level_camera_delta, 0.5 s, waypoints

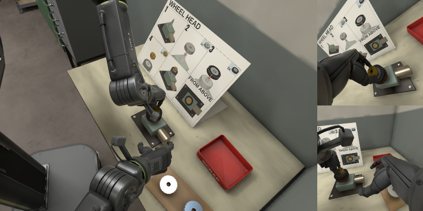R 37 515 224, -7 71 70, 100 0 10, 45, tips 12 0 104, 13 79 105, 5 37 62, -8 34 55, -18 33 50. L 36 540 358, 1 100 0, -63 1 -77, 14, tips 12 -21 104, 13 -58 105, 6 -38 53, -9 -36 47, -18 -35 42. Base. Camera 1458, 7 82 57, 100 -9 0

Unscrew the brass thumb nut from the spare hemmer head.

R500500499500500500499t500500500i500500500m500500499r500500499l501500499 L500499499500552502503t500501500i500498500m500500500r500501500l500500500 B500500500
